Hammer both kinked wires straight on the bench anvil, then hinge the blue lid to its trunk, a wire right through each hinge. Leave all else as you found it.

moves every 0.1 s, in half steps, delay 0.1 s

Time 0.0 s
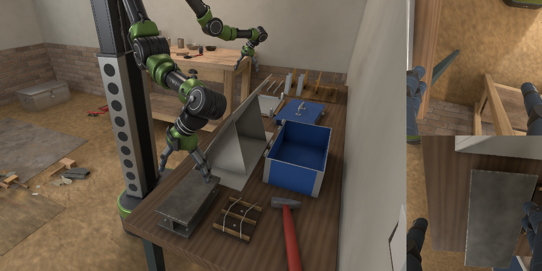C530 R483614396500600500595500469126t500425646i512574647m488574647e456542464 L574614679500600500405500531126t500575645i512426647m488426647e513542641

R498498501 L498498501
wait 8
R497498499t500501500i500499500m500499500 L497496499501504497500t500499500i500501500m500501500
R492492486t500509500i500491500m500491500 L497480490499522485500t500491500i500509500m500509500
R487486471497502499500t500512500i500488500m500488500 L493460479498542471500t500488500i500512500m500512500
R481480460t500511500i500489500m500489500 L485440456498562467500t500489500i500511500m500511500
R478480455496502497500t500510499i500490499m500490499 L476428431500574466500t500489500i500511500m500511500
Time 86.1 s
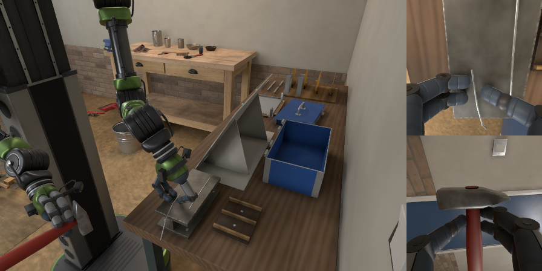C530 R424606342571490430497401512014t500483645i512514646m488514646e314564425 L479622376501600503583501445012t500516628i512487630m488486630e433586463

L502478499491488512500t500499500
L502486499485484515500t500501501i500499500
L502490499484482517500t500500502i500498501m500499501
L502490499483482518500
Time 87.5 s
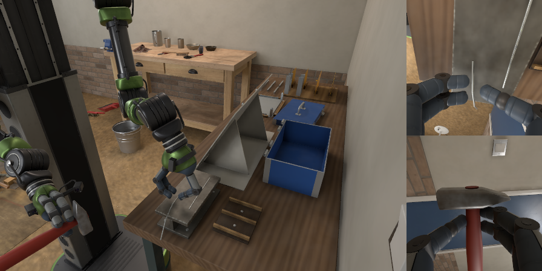C530 R424606342571490430497401512014t500483645i512514646m488514646e314564425 L479618375487599489590507458013t500516630i512486631m488485631e435586463

L489522501501486497500
L494518501
L496512500500496500500
hold
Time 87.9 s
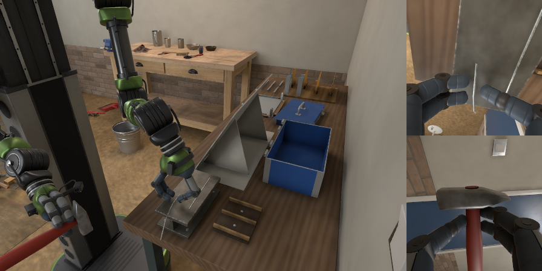C530 R424606342571490430497401512014t500483645i512514646m488514646e314564425 L478621375489599488593506464013t500516630i512486631m488485631e434586464

hold
hold
hold
L499498503t500495500i500505500m500505500
hold
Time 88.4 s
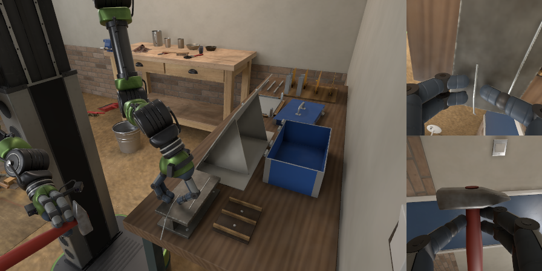C530 R424606342571490430497401512014t500483645i512514646m488514646e314564425 L478622374488599488593507464013t500516630i512486631m488485631e434586464

Lt500495500i500505500m500505500
Lt500494500i500506500m500505500
Lt500495500i500505500m500505500
Lt500495500i500505500m500505500
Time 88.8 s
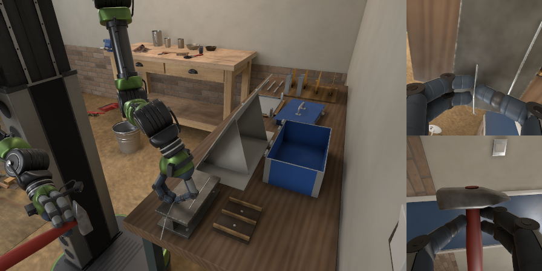C530 R424606342571490430497401512014t500483645i512514646m488514646e314564425 L478622374488599488593507464000t500509630i512492631m488492631e434586464

Lt500496497i500503498m500503498
Li500503498m500503498
Lt500496498i500504498m500503498
Lt500496498m500503499
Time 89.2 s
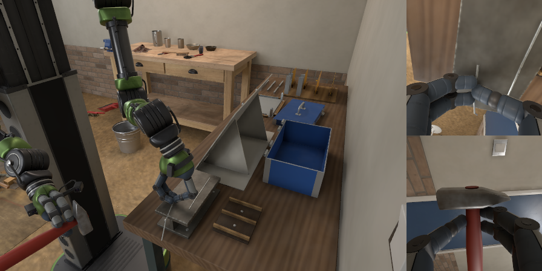C530 R424606342571490430497401512014t500483645i512514646m488514646e314564425 L478622374488599488593507464000t500506628i512495631m488494630e434586464

Li500504498
Lt500495497m500504498
Li500505497
L499496503
L499488503t500494496i500506496m500505497
L499476503496500502500
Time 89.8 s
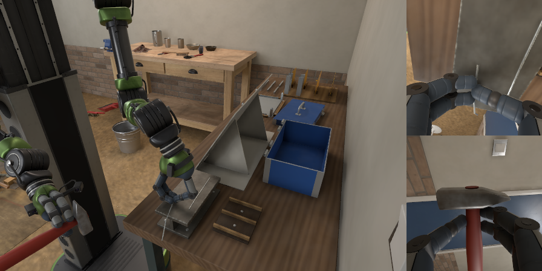C530 R424606342571490430497401512014t500483645i512514646m488514646e314564425 L478622374488599488593507464000t500505629i512495631m488494631e434586464

L499464503487498505500t500493496i500507496m500506497
L504458520482504512500
L512454552482514521500t500492494m500507496
L519472583485526531500
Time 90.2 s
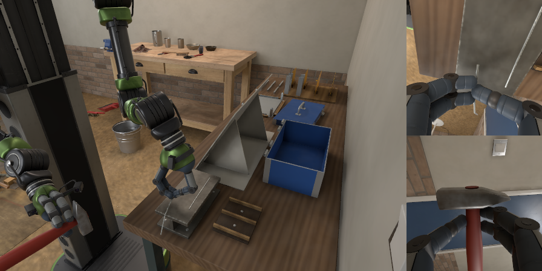C530 R424606342571490430497401512014t500483645i512514646m488514646e314564425 L478617375485597482593508463000t500505629i512495631m488495631e434587465

L525504605487534534500t500491494i500508495
L522524595489532531500
L514522565t500490493i500509494m500508495
hold
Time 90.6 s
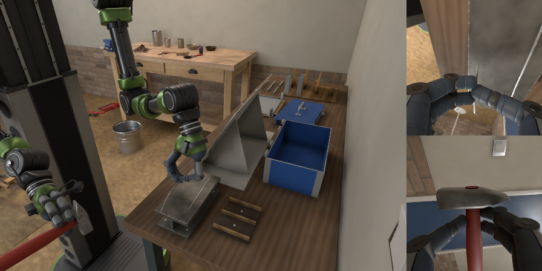C530 R424606342571489430497401512014t500483645i512514646m488514646e314564425 L481617389466592480583519448000t500505629i512495631m488494631e434588474

L499504512t500489492i500510494m500509494
hold
hold
Lt500488491i500511493m500510494
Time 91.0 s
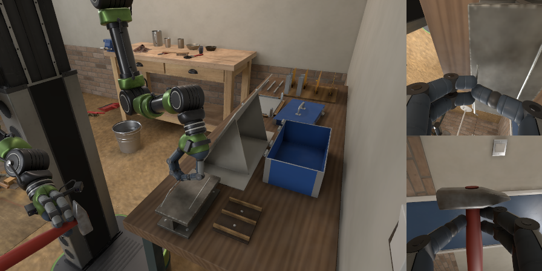C530 R424606342571490430497401512014t500483645i512514646m488514646e314564425 L481618392463591480581521446000t500505629i512495631m488495631e434589476

R511496512500498500500 L501500502502500504500
R530494527501494502500 L501502502504502507500
R550490541499492503500 L502504499506504511500
R565484554499490503500 L502506499508504514500
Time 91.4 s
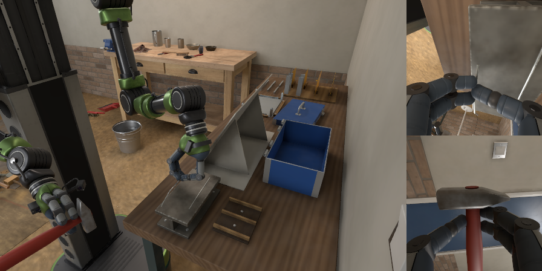C530 R426606344572490432497401511014t500483645i512514646m488514646e312564421 L481618392461590481581523446000t500505629i512495631m488495631e435588475

R580478568499488503500m500478490 L502510499509504518500
R594474581499486503500 L502514499509504518500
R604474592499484503500 L501520502508504514500
R607474597499482503500 L499524503
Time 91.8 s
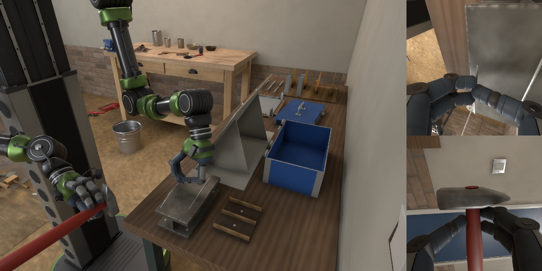C530 R439603354577492436498401511014t500483645i512514646m488514646e311569393 L481620391453587486577533445000t500505629i512495631m488495631e438587472

R608476599500480504500
R608482599500480504500
R611494597501478506500 L498514505
R600504585501480506500
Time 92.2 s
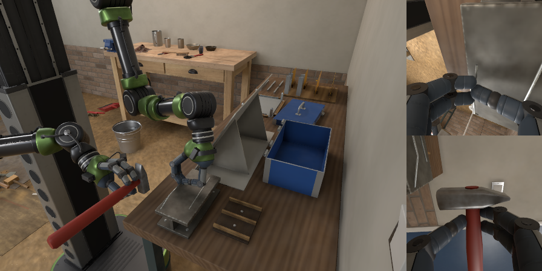C530 R455600369583493444499401511014t500483645i512514646m488514646e324577380 L481621391451586488576535445000t500505628i512494630m488494631e439587470

R568512559
R536514533
hold
R503506505500498500500
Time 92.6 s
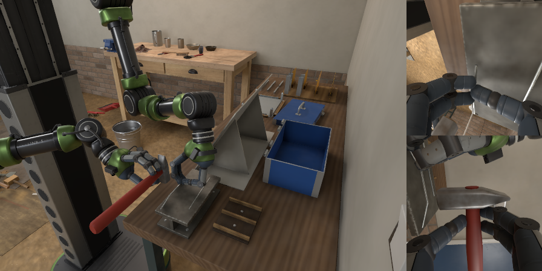C530 R466602378586495450501401511014t500483645i512514646m488514646e336583380 L482621391451586488576535445000t500505628i512494630m488494631e439587470

R501500502500498500500
hold
R501498502
hold
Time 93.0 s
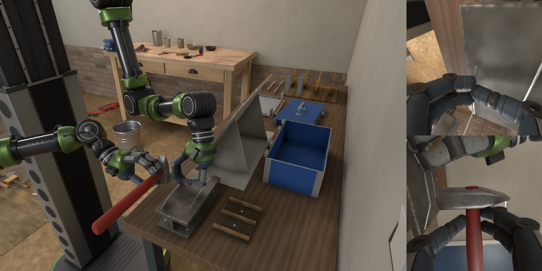C530 R466602378587495451501401510014t500483645i512514646m488514646e336583380 L481621391451586488576535445000t500505628i512494630m488494631e439587470

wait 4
R516442487492498489500 L498516505507500496500t500487490i500513492m500512492
R527394474485496481500 L498520505511500492500t500484488i500515491m500514491
R526392472485496481500 L498520505511500492500i500516491
R519450485494498492500 Lm500515491
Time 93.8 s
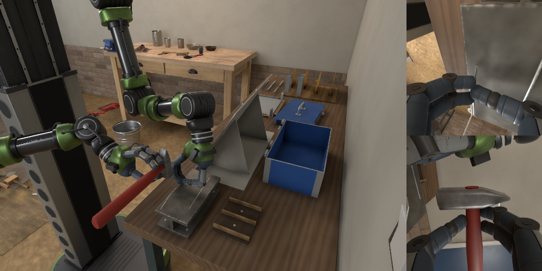C530 R469591375587487453493401515014t500483645i512514646m488514646e336583382 L482621391454588491577535446000t500504627i512493630m488494630e440587469

R527604508511502521500
R537712523523506542500
R518604513510504519500
R487424493491498484500
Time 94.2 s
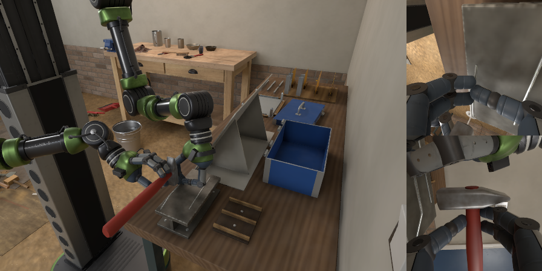C530 R473607377587499451504401510014t500483645i512514646m488514646e340585384 L482621391455589491577534447000t500504627i512493630m488493630e439587469

R461390496488498482500t500526488i500473487m500478489
R456462510497498495500i500476488
R467534518502502508500 Lt500487490i500515492m500513492
R483542516
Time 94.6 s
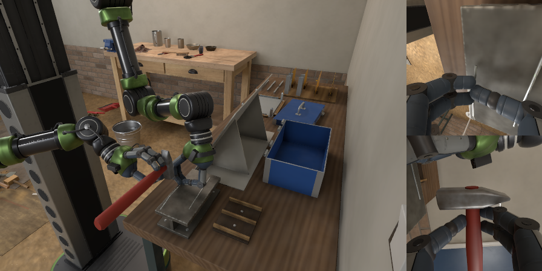C530 R468598377587492452498401513014t500483645i512514645m488514646e337584382 L482622391455589492578534447000t500504627i512493630m488494630e439587469

hold
R499506503501500502500
hold
hold
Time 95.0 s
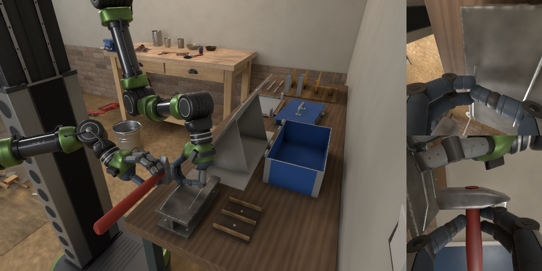C530 R467602378587495451501401512014t500483645i512514645m488514646e337583381 L482622391455589492578534447000t500504627i512493630m488494630e439587469

hold
R512446489494498489500 L494518506505500493500t500486489m500514491
R522400477490498481500 L494520506509500486500
R521398475490498481500 L494520506509500486500
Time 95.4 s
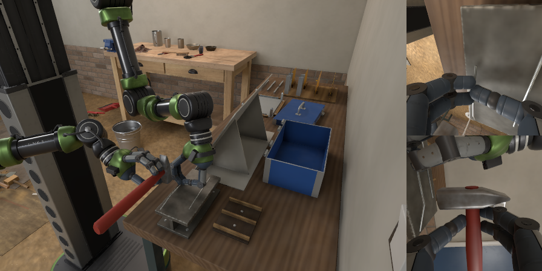C530 R468599377587493452499401513014t500482645i512514645m488514646e337583381 L482622391456590493578534447000t500504627i512493630m488494630e439587469

R516454487495500491500 Lt500488492i500513493m500512493
R525604509510502519500 Lt500490494i500512494m500511495
R535712522522506541500
R517604511510502519500 Lt500489493i500513493m500512494
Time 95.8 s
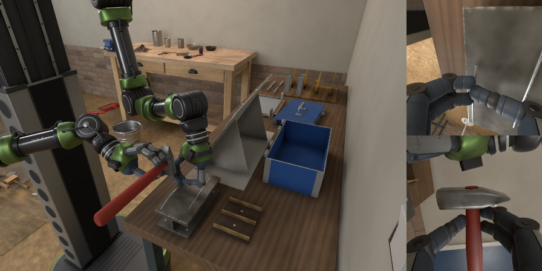C530 R471597375587492452498401513014t500482645i512514645m488514646e337584383 L482622391461592495580531448000t500504627i512493630m488493630e438587469

R487424493492498486500
R461390496490498481500
R457462512497500495500
R467534520502502508500t500528486 Lt500488492m500512493
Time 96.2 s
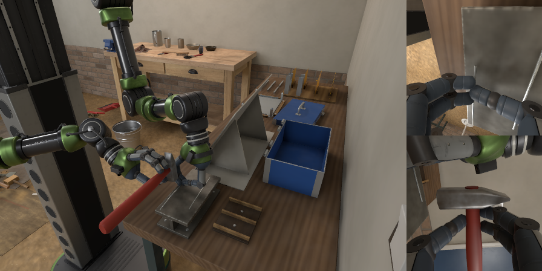C530 R470597376587492452498401513014t500482645i512514645m488513646e339584383 L482622391461592495580531448000t500504627i512493630m488494630e438587469

R483542516
Lt500487491i500514493m500513492
R497508504501500502500
Lt500486490i500515492m500514492
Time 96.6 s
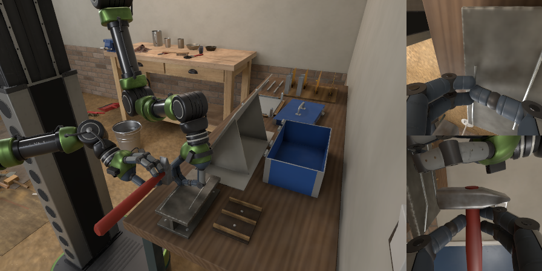C530 R467603378587496451502401512014t500482645i512514645m488513646e337583381 L482622391461592495580531448000t500503627i512493630m488494630e438587469

hold
R502490499499500498500 L496516505502502499500
R510444485494498489500 L494518506506502494500t500485489i500516492m500515491
R519398472491498482500 L494520506511500487500
R517400473491498482500 L494520506509500488500
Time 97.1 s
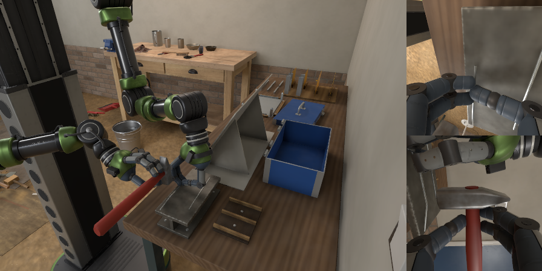C530 R467602377587495451501401512014t500482645i512514645m488513646e337583381 L482622391462592496580531448000t500503627i512493630m488494630e438587469

R514454483496500493500 Lt500487491i500515493m500513493
R525606509511502521500 Lt500489493i500513494m500512494
R536714524524504541500
R518604513510502519500
